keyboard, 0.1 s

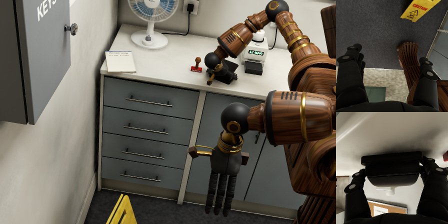R 402 1017 1747, 40 63 66, -85 0 52, 117, tips 0 -69 146, 23 66 147, 0 66 147, -23 103 129. L 229 784 745, 0 100 0, 11 0 99, 126, tips 0 76 145, 23 -74 147, 0 -74 147, -23 -74 147. Camera 1949, 7 59 80, 99 -12 0

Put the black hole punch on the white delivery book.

R> x16 thumb 0 3 0 index 0 3 0 middle 0 -5 0
